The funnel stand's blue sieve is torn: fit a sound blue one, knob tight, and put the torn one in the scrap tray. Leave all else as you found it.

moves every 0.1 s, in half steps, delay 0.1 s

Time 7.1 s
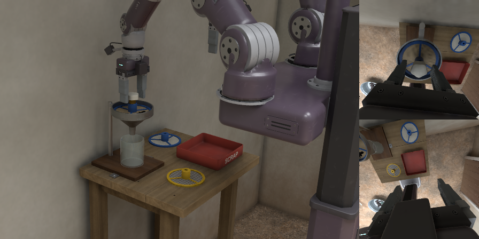C521 R536595663500600500555500583094e572489627 L468629629500600500565500576062e499527585

hold
L501498498500494500460
L501498498500482500460
L501498498502442501460
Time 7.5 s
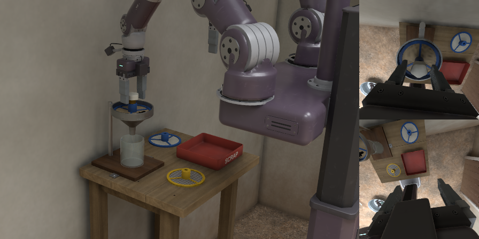C521 R536595663500600500555500583094e572489627 L468629629500600500564500577044e499527585

L501498498502402501490
L501496498500382500490
L499496497501378498490
L499494497503376499500
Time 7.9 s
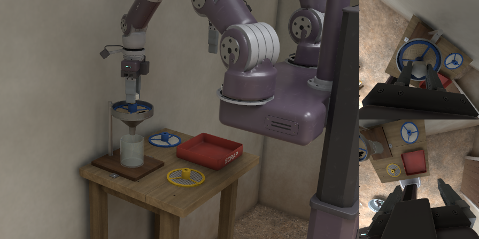C521 R536595663500600500555500583094e572489627 L468629629500600499511501599036e499527586

L500494496502376501500
L500492496502376501500
L500492496502376501500
L501492494502378501500
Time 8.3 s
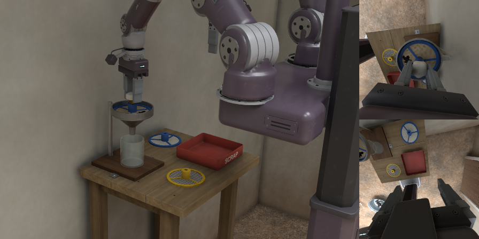C521 R536595663500600500555500583094e572489627 L468629629500600500430501571036e499527585

L501492494502378501500
L501492494502376501500
L504492493500376500500
L504492493500376500500
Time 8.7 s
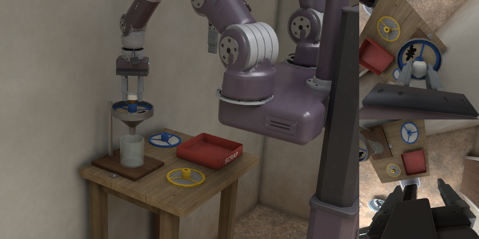C521 R535595663500600500555500583094e572489627 L468629629500600500400500491036e499527585

L504492493500376500500
L504492493500376500500
L505492494501376498500
L505492494501378498500
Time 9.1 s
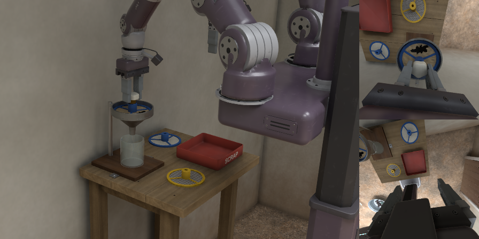C521 R535595663500600500555500583094e572489627 L467629629499600500444500417036e500527585

L507492495501378498500
L506492497501376498500
L506492497503376499500
L506492497503376499500
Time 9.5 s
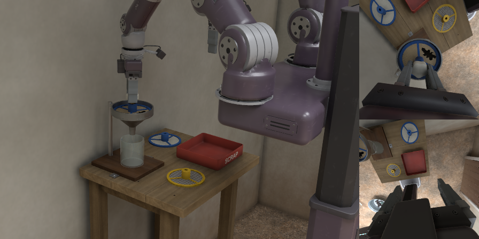C521 R535595663500600500555500583094e572489627 L467629629499600499529499404036e500527585

L505492498503376499500
L505492498503378499500
L505492498503378499500
L504492500502376501500
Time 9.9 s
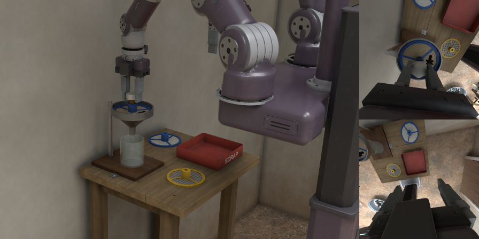C521 R535595663500600500555500583094e572489627 L468629629500600499592499462036e499527585

L504492500502384501500
L503492499502426501500
L503492499502470501500
hold
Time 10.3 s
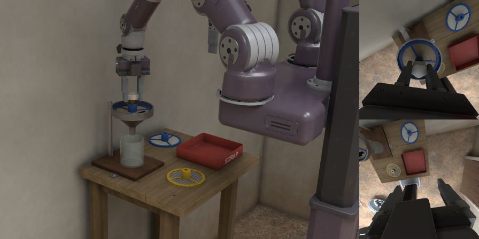C521 R535595663500600500555500583094e572489627 L468629629500600500594500535036e500527585

hold
L503492499500506500516
L503492499500520500500
L503492499502560501500
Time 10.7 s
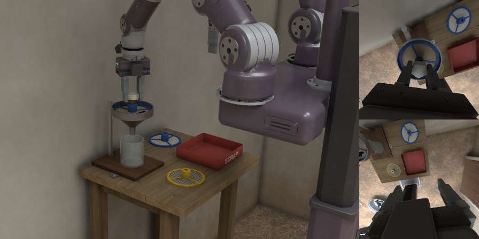C521 R535595663500600500555500583094e572489627 L468629629500600500593500537038e500527585

L502498496500598500500
L499500497500618500500
L498502499500622500500
L501502498499624502500
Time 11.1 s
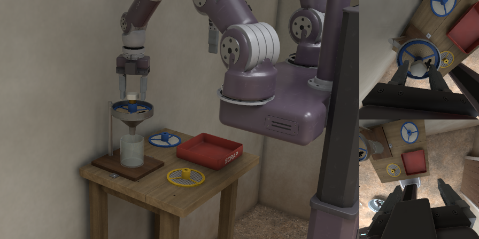C521 R536595663500600500555500583094e572489627 L468628629500600500598500478052e500527585

Re499502502 L502500496499624502500e497496505
L501498498500622500500
L501500498500622500500
L501500498500624500500
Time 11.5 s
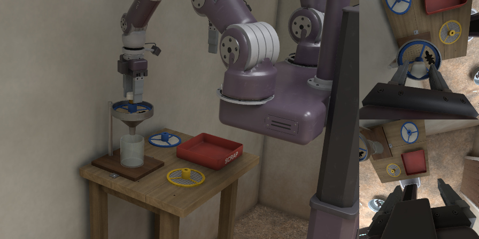C521 R536595663500600500555500583094e572489627 L468629629500600500545500411052e499526585

L502500496500624500500
L502498496500622500500
L501498498499622502500
L501498498499624502500
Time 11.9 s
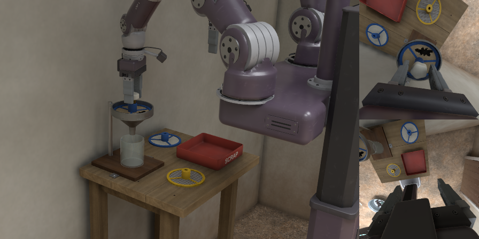C521 R536595663500600500555500583094e572489627 L468629629500600500459500409052e499526585

L501498498499624502500
L499498497500622500500
L499498497500622500500
L502498496499624502500
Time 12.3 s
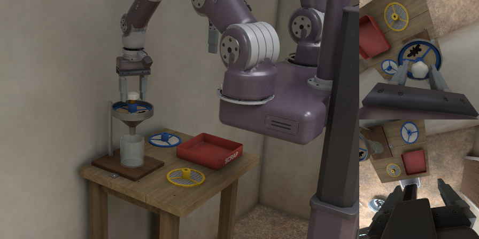C521 R536595663500600500555500583094e572489627 L468629629500600500404500474052e499527585

L501498498499624502500
L501498498499622502500
L501498498500622500500
L502498496500624500500
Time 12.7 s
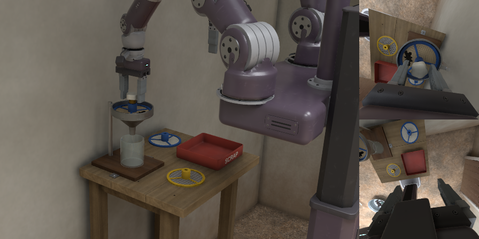C521 R536595663500600500555500583094e572489627 L468629629500600500419500558052e499527585

L502498496499624502500
L501498498499622502500
L501498498500622500500
L501498498500624500500
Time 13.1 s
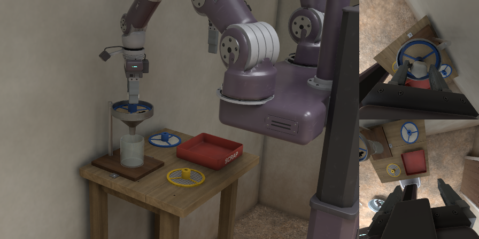C521 R536595663500600500555500583094e572489627 L468629629500600500493500600052e499527585

L501498498500616500500
L501498498500574500500
L502498496500528500500
hold
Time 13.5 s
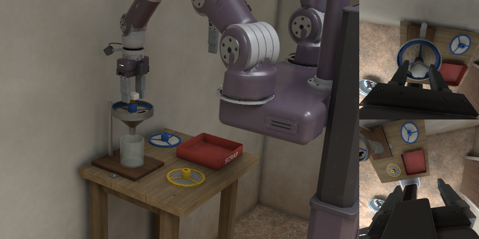C521 R536595663500600500555500583094e572489627 L468629629500600500564500577052e499527585

hold
L499498497502494501460
L499498497500482500460
L501498498500442500460
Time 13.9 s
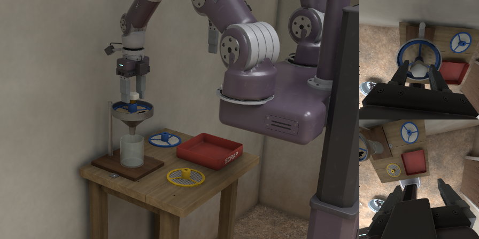C521 R536595663500600500555500583094e572489627 L468629629500600500564500577052e499527585

L501498498500402500490
L501498498500382500490
L501496498500378500490
L501496498500376500500
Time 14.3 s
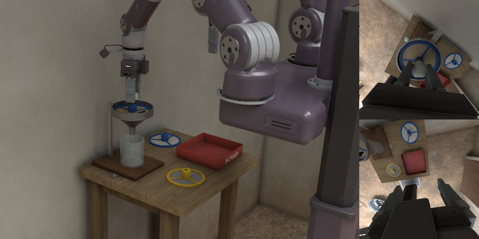C521 R536595663500600500555500583094e572489627 L468629629500600500510500599036e499527585

L502494496502376501500
L502494496502376501500
L502492496502378501500
L502492496502378501500
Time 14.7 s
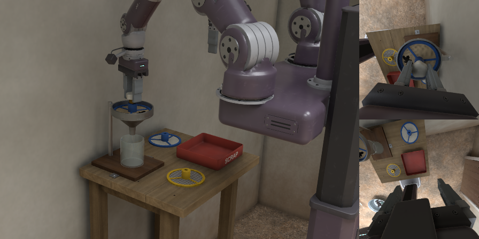C521 R535595663500600500555500583094e572489627 L468629629500600500429500571036e500527585

L502492496502376501500
L503492495502376501500
L503492495502376501500
L503492495502376501500
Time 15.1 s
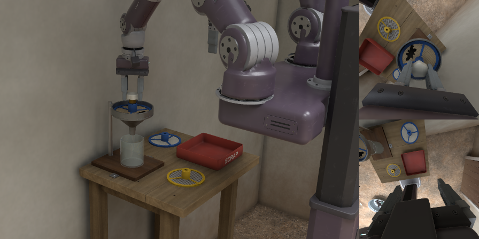C521 R535595663500600500555500583094e572489627 L468629629500600500400500490036e500527585

L503492495500376500500
L503492495500378500500
L505492496501378498500
L505492496501376498500
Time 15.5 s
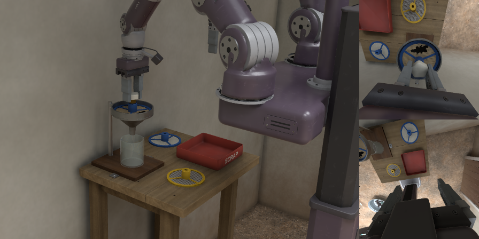C521 R535595663500600500555500583094e572489627 L467629629500600500444500417036e500527585

L505492496501376498500
L505492496503376499500
L504492497503378499500
L504492497503378499500
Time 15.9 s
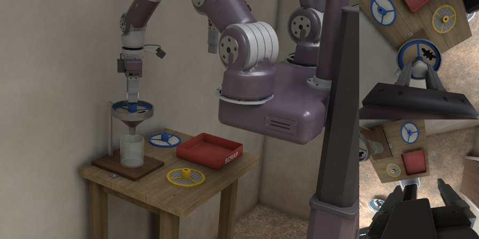C521 R535595663500600500555500583094e572489627 L467629629500600499529499404036e500527585

L504492497503376499500
L504492497502376501500
L504492497502376501500
L503492499502376501500
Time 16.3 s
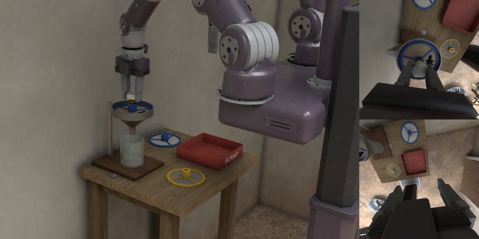C521 R535595663500600500555500583094e572489627 L468629629500600499593499462036e499527585

L503492499502384501500
L503492499502426501500
hold
hold
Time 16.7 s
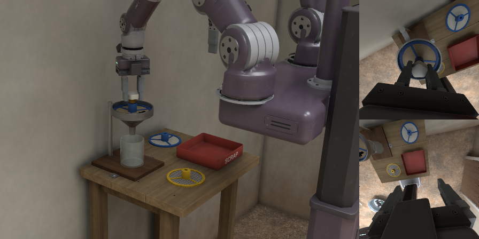C521 R536595663500600500555500583094e572489627 L468629629501600500593500536036e499527585

hold
L503492499502506501516
L503492499502518501500
L502496496499556502500
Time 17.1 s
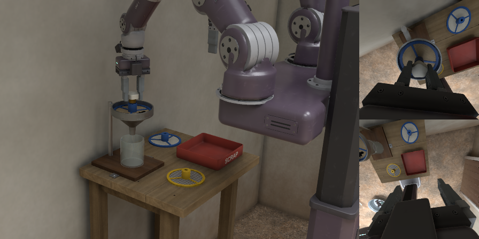C521 R535595663500600500555500583094e572489627 L468628629500600500593500536047e500527585

L500502496499596502500
L499502497500618500500
L499500497500624500500
Re499502502 L502500496500624500500e497498505
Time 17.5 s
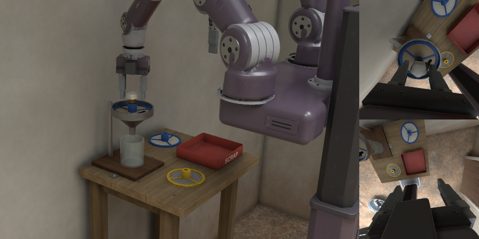C521 R536595663500600500555500583094e572489627 L468628629500600500598500479052e500527585

L502500496499622502500
L501500498499622502500
L501502498498624499500
L501500498498624499500
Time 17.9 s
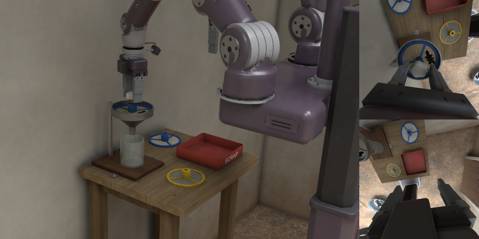C521 R536595663500600500555500583094e572489627 L468628629499600500545500411052e499526585

L499498497500622500500
L501498498500622500500
L502498496500622500500
L502498496500624500500
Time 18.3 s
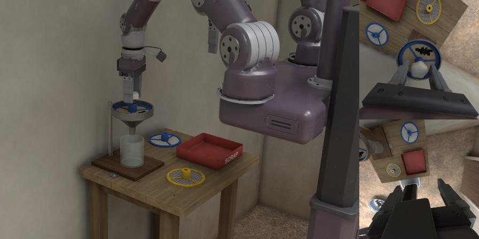C521 R536595663500600500555500583094e572489627 L468629629500600500460500408052e499527585

L501498498500624500500
L501498498499624502500
L501498498499622502500
L501498498500622500500
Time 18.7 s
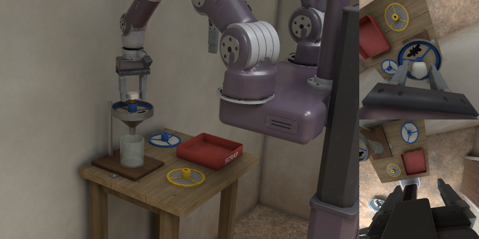C521 R536595663500600500555500583094e572489627 L468629629500600500404500474052e499527585

L501498498500622500500
L500498496500624500500
L502498496500624500500
L501498498500622500500
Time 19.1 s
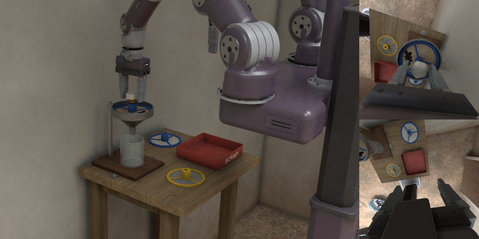C521 R536595663500600500555500583094e572489627 L468629629500600500418500558052e499527585

L501498498499622502500
L501498498499622502500
L502498496500624500500
L502498496500624500500
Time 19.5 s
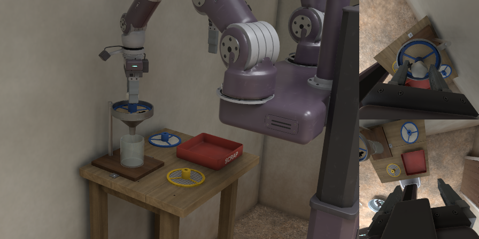C521 R536595663500600500555500583094e572489627 L468629629500600499492501600052e499527585

L502498496500614500500
L501498498500574500500
hold
hold
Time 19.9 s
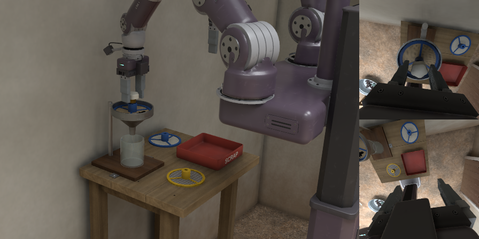C521 R536595663500600500555500583094e572489627 L468629629500600500563500578052e499527585

hold
L501498498502494501460
L501498498502482501460
L502498496500444500460
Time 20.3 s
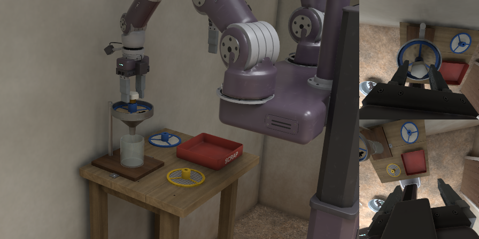C521 R536595663500600500555500583094e572489627 L468629629500600500563500577050e499527585

L501498498500402500490
L502498496501382498490
L502496496501378498490
L502496496500376500500
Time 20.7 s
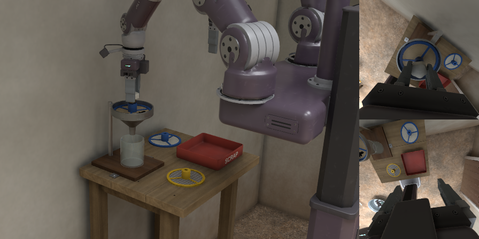C521 R536595663500600500555500583094e572489627 L468629629500600500510500600036e499527585

L502494496500376500500
L502494496503376499500
L502492496502376501500
L502492496502378501500
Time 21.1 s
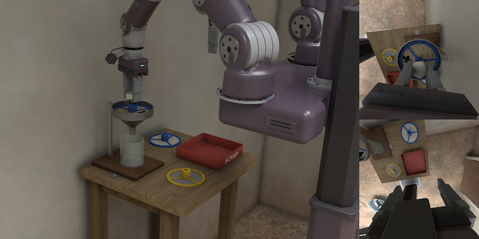C521 R535595663500600500555500583094e572489627 L468628629500600500429500570036e500527585

L502492496502378501500
L502492496502376501500
L502492496502376501500
L502492496500378500500
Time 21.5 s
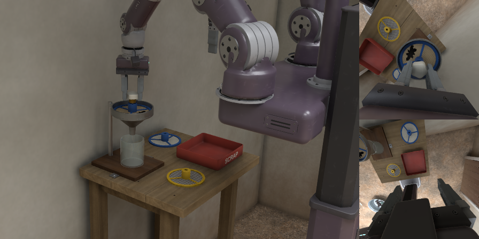C521 R535595663500600500555500583094e572489627 L468628629500600500401500490036e500527585

L502492496500378500500
L502492496500376500500
L502492496500376500500
L502492496502378501500
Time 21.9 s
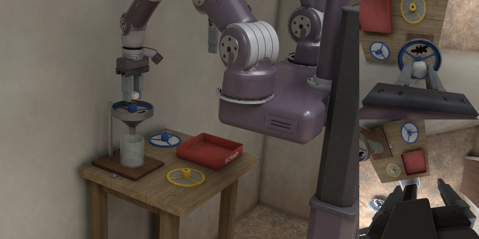C521 R536595663500600500555500583094e572489627 L468628629500600500445500417036e500527585

L502492496502378501500
L502492496503376499500
L504492497503376499500
L504492497503376499500
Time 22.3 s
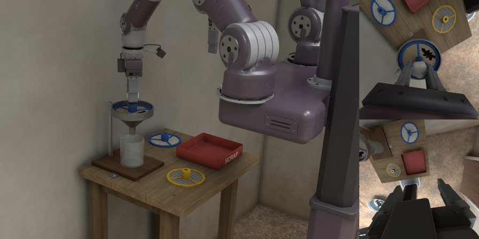C521 R536595663500600500555500583094e572489627 L468628629500600499529499404036e500527585

L504492497502378501500
L502492496502378501500
L502492496502378501500
L502492496502376501500
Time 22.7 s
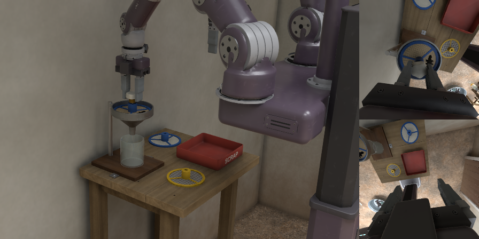C521 R535595663500600500555500583094e572489627 L468628629500600499592499462036e500527585

L501492498502384501500
L501492498502426501500
Re496504503 L501492498502470501500e498492504
hold
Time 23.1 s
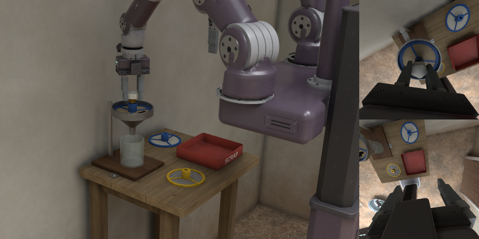C521 R536595663500600500555500583094e572489627 L468628629501600500594500535036e500527585

hold
hold
L501492498500506500516
L501492498499520502500
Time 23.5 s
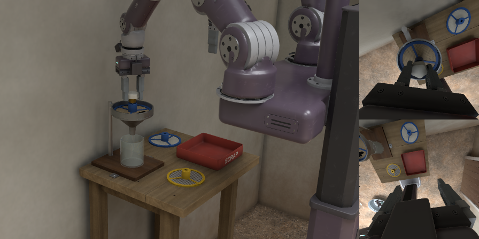C521 R536595663500600500555500583094e572489627 L468628629500600500593500538036e499526585

L502496496499558502500
L502500496500596500500
L502502496500618500500
L501502498500622500500
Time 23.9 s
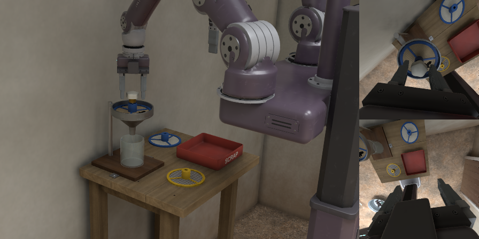C521 R536595663500600500555500583094e572489627 L468627629500600500600500500052e499526585

L501502498500624500500
L501500498500624500500
L502500496499624502500
L501500498499622502500
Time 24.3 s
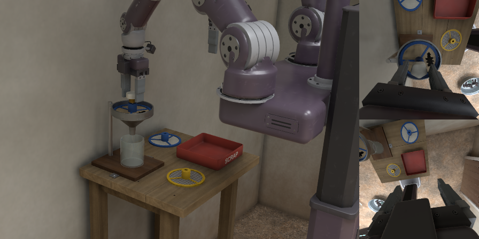C521 R536595663500600500555500583094e572489627 L468628629500600500563500423052e499526585

L501500498500622500500
L499498497498622499500
L499498497500624500500
L501498498500624500500
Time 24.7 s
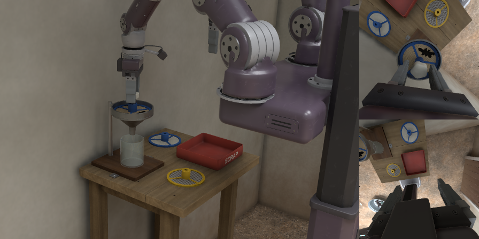C521 R536595663500600500555500583094e572489627 L468628629500600500481500402052e499526585

L502498496499622502500
L502498496499622502500
L502498496500624500500
L501498498500624500500
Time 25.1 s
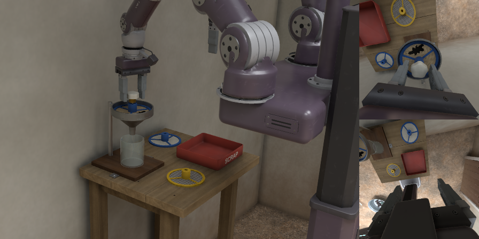C521 R536595663500600500555500583094e572489627 L468628629500600500412500453052e499526585

L501498498499622502500
L501498498499622502500
L502498496500624500500
L502498496500624500500
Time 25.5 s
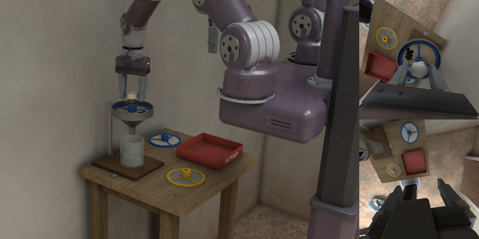C521 R536595663500600500555500583094e572489627 L468628629500600500408500538052e499526585

L501498498499622502500
L501498498499622502500
L501498498500622500500
L501498498500624500500
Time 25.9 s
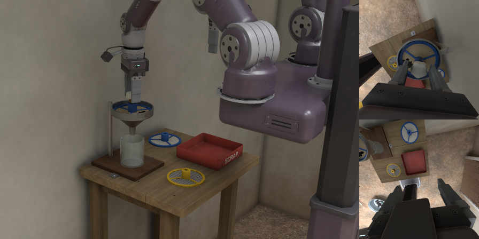C521 R536595663500600500555500583094e572489627 L468628629500600500471500596052e499527585

L499498497500624500500
L501498498500614500500
L501498498500574500500
hold
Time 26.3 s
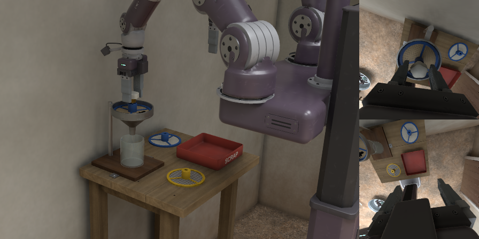C521 R536595663500600500555500583094e572489627 L468628629500600500554500584052e499527585

hold
hold
L502498496502494501460
L502498496502482501460
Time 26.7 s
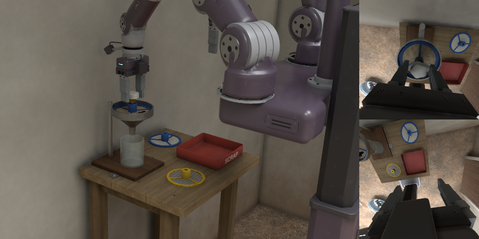C521 R536595663500600500555500583094e572489627 L468628629500600500565500576052e499527585

L501498498500442500460
L501498498500402500500
L501496498500382500500
L501496498500378500500
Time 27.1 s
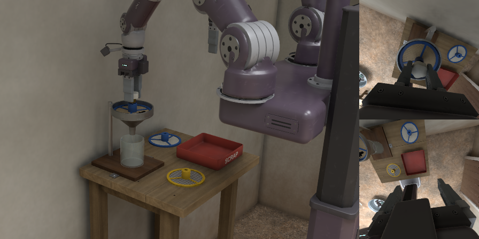C521 R536595663500600500555500583094e572489627 L468628629500600500531500595036e499527585

L501494498500376500500
L501494498500376500500
L501492498502376501500
L501492498502378501500
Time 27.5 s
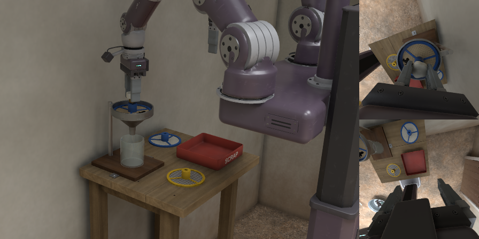C521 R536595663500600500555500583094e572489627 L468628629500600500446500584036e500527585

L502492496503378499500
L502492496502376501500
L502492496502376501500
L502492496500376500500
